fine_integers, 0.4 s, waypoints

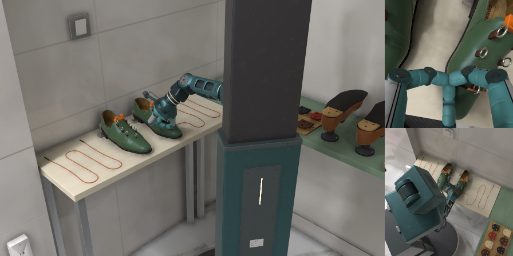R 354 258 56, 45 23 -86, 45 -89 0, 1, tips 0 -8 136, 7 4 137, -8 5 137. Base. Camera -1230 387 934, 86 -14 -49, -17 -99 -1
35412,25799,5602,-28407,-6698,-7693,68,0,-788,13642,718,414,13727,-845,488,13708,0,0,0

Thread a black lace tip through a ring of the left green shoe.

29557,27075,4754,-27360,-12640,-7043,0,0,-451,13387,49,32,13276,-243,86,13264,3,0,-9
